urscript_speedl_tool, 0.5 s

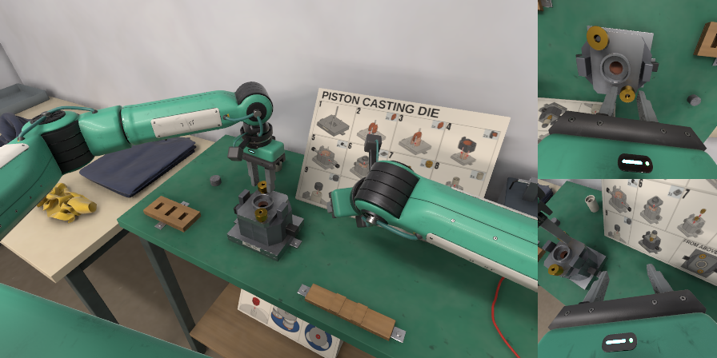R 125 471 503, -7 73 68, 100 0 10, 70. L -58 503 632, 0 100 0, -80 0 60, 36. Base. Camera 622, -5 61 79, 100 9 0

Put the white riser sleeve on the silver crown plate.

speedl(in_tool([0.000, 0.000, 0.000, 0.00, 0.00, 0.00]), a=5) # right
rq_move(92) # right
speedl(in_tool([-0.034, 0.030, -0.046, 0.11, -0.16, -0.61]), a=5) # left
rq_move(171) # left
set_base([0.000, 0.000, 0.000])
